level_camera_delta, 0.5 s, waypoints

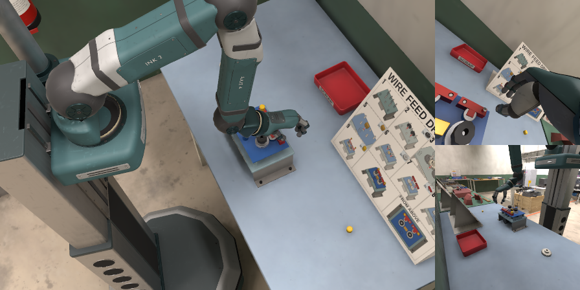R 62 1128 675, 23 97 5, 95 -23 23, 28, tips 15 25 125, 24 68 125, 7 68 125. Base. Camera 2138, -10 86 50, 99 12 0

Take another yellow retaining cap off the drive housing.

R435510605503468496500t500499500i500501500 B500500500
